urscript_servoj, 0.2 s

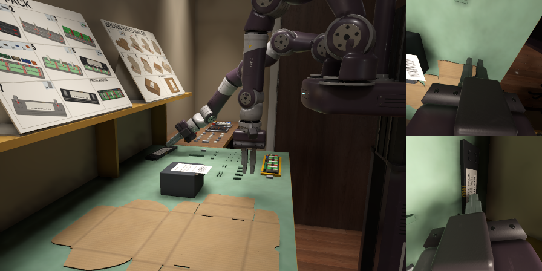R joints 14 81 34 27 -63 -25 -48, 695 -257 50, 77 20 -61, 59 16 79, 0. L joints -19 19 72 86 -2 3 -69, 305 103 77, 0 0 -100, -100 1 0, 13. Torso joints 814. Base. Camera 226 1053 384, 23 -95 -21, -97 -23 1
servoj([0.2398, 1.4154, 0.6006, 0.4795, -1.1004, -0.4402, -0.8372]) # right
rq_move(255) # right
servoj([-0.3401, 0.3282, 1.2636, 1.4968, -0.0412, 0.0553, -1.1972]) # left
rq_move(220) # left
set_torso([0.814])
set_base([0.000, 0.000, 0.0000])

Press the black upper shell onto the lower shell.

servoj([0.2282, 1.6142, 0.3702, 0.4552, -1.1974, -0.4098, -0.7191]) # right
servoj([-0.3398, 0.3299, 1.2621, 1.4953, -0.0405, 0.0573, -1.1981]) # left
